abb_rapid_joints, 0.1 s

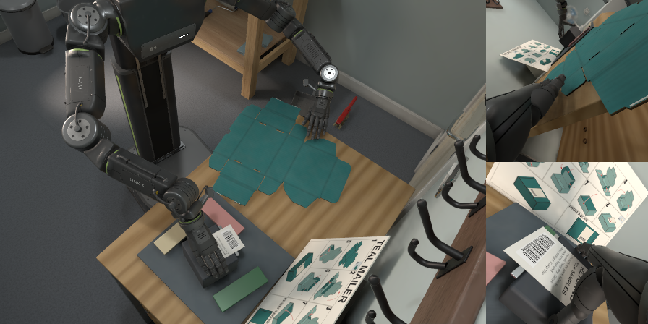R joints 63 35 -67 64 47 -55 35, 689 -250 890, -1 0 -100, 100 -5 -1, 81, tips 15 -27 93, 21 113 88, 5 111 92, -9 111 87, -24 98 78. L joints 16 56 -27 73 116 -51 -82, 501 357 798, 17 -23 -96, -56 77 -29, 25, tips 47 -87 62, 23 -120 81, 3 -129 85, -14 -120 85, -33 -101 75. Torso joints 747. Base. Camera 996 -456 1868, -40 39 -83, 62 78 7
T_ROB_R: MoveAbsJ [63.3,34.6,-66.6,64.1,47.4,-55.3,35.1], vmax, fine, tool0;
T_ROB_R: g_MoveTo 80.6;
T_ROB_R: Set_thumb [15.0,-26.5,93.0];
T_ROB_R: Set_index [21.3,113.5,87.6];
T_ROB_R: Set_middle [5.3,111.3,91.6];
T_ROB_R: Set_ring [-9.2,111.2,87.5];
T_ROB_R: Set_little [-23.8,98.0,77.9];
T_ROB_L: MoveAbsJ [15.5,55.5,-27.0,73.4,115.7,-50.9,-81.5], vmax, fine, tool0;
T_ROB_L: g_MoveTo 24.7;
T_ROB_L: Set_thumb [46.8,-87.3,62.2];
T_ROB_L: Set_index [22.5,-120.2,81.1];
T_ROB_L: Set_middle [3.4,-128.9,85.3];
T_ROB_L: Set_ring [-14.4,-119.8,84.5];
T_ROB_L: Set_little [-32.7,-100.9,74.6];
Set_torso [746.9];
Set_base [0.0,0.0,0.0];

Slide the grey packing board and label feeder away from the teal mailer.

T_ROB_R: MoveAbsJ [61.5,37.5,-66.5,68.7,45.5,-55.5,38.5], vmax, fine, tool0;
T_ROB_R: g_MoveTo 80.3;
T_ROB_R: Set_thumb [12.5,-21.6,96.1];
T_ROB_R: Set_index [17.2,103.0,94.9];
T_ROB_R: Set_middle [3.1,104.4,94.9];
T_ROB_R: Set_ring [-10.1,109.0,88.8];
T_ROB_R: Set_little [-24.1,99.0,76.6];
T_ROB_L: MoveAbsJ [15.2,55.9,-26.9,74.2,115.7,-50.5,-81.2], vmax, fine, tool0;
T_ROB_L: g_MoveTo 24.1;
T_ROB_L: Set_thumb [46.4,-86.8,62.9];
T_ROB_L: Set_index [22.4,-119.7,81.7];
T_ROB_L: Set_ring [-14.6,-122.1,81.2];
T_ROB_L: Set_little [-33.1,-102.9,71.7];
